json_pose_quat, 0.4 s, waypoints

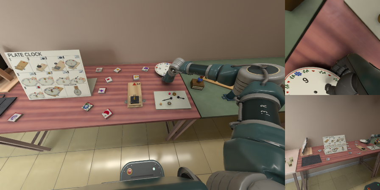R 717 -262 36, 91 0 -41, -41 1 -91, 19, tips 15 30 124, 21 64 126, 4 63 125, -13 65 121, -28 66 110. Base. Head -5 52. Camera 128 -10 542, 62 -5 -79, -8 -100 0
{"arm": {"position": [0.717, -0.262, 0.036], "rotation": [0.388, -0.589, 0.597, -0.382], "gripper": 0.019, "thumb": [0.015, 0.030, 0.124], "index": [0.021, 0.064, 0.126], "middle": [0.004, 0.063, 0.125], "ring": [-0.013, 0.065, 0.121], "little": [-0.028, 0.066, 0.110]}, "base": [0.000, 0.000, 0.000], "head": [-0.082, 0.902]}

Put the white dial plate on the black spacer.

{"arm": {"position": [0.718, -0.263, 0.034], "rotation": [0.389, -0.588, 0.596, -0.385], "gripper": 0.004, "thumb": [0.015, 0.036, 0.124], "index": [0.021, 0.054, 0.126], "middle": [0.004, 0.055, 0.125], "ring": [-0.013, 0.058, 0.121], "little": [-0.027, 0.056, 0.110]}}
